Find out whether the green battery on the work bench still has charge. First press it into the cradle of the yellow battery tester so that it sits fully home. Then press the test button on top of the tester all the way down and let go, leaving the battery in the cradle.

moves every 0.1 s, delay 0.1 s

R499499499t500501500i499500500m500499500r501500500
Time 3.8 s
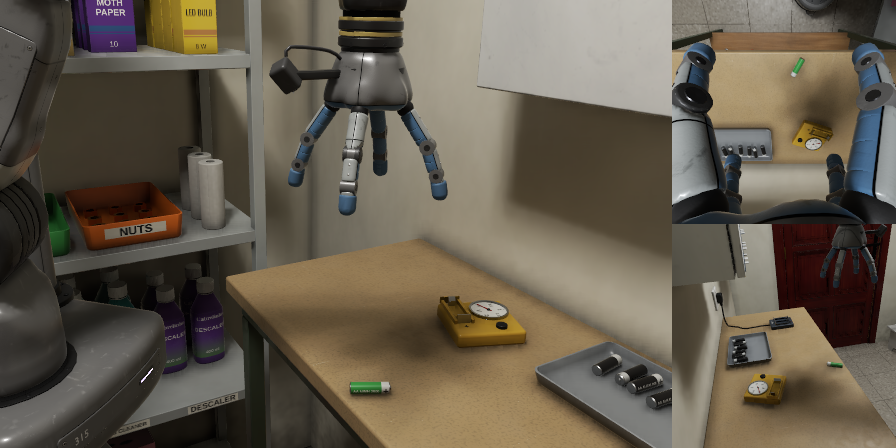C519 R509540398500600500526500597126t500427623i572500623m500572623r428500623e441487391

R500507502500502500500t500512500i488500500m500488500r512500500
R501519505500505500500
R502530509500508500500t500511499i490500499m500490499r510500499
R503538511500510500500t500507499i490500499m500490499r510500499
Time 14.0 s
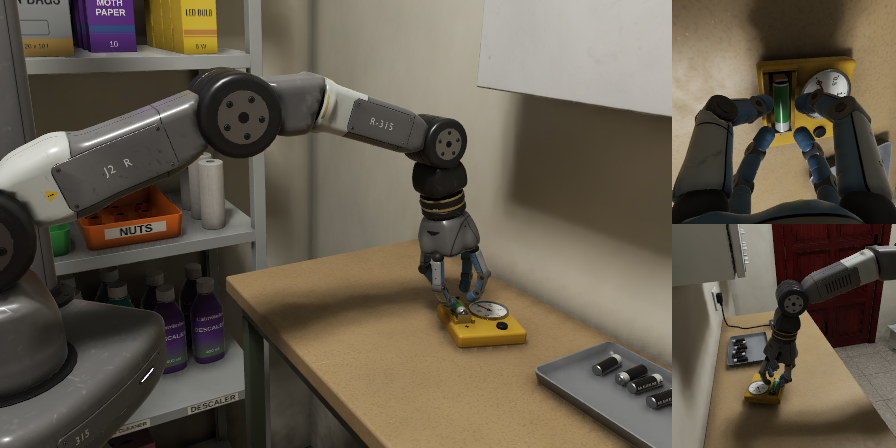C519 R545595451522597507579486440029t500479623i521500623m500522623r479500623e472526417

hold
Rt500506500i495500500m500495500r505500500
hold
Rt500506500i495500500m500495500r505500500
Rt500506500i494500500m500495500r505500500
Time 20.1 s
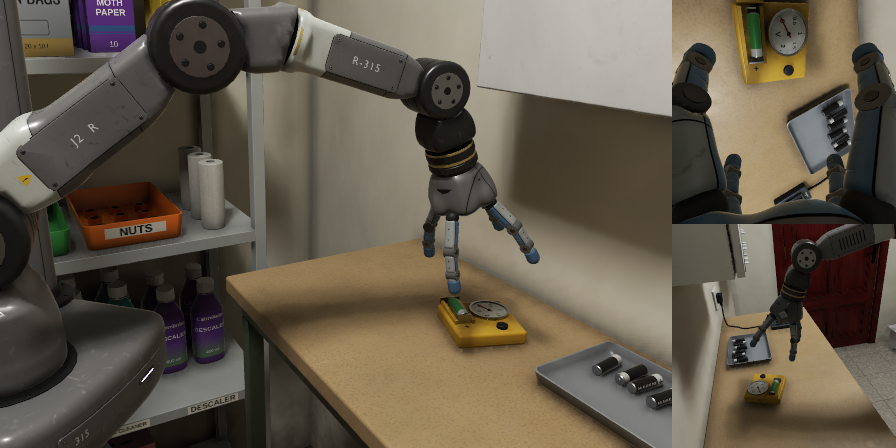C519 R548574438533593512577480440126t500428623i572500623m500573623r428500623e465508407

hold
hold
hold
hold
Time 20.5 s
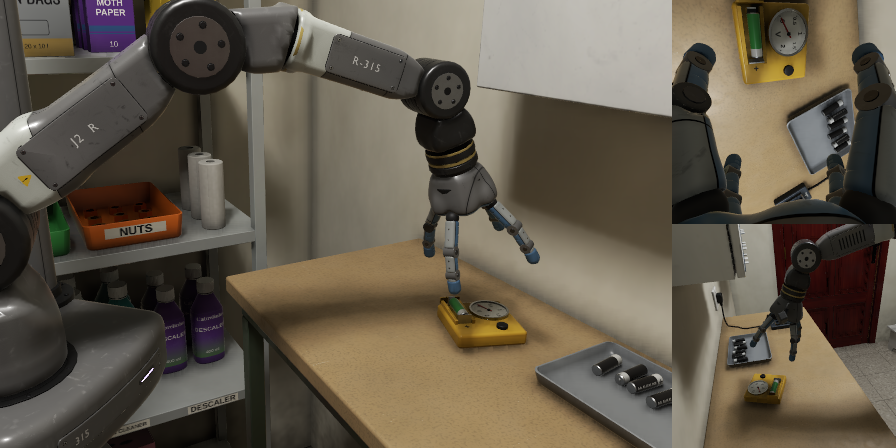C519 R548574438533593512577480440126t500428623i572500623m500573623r428500623e465508407

done
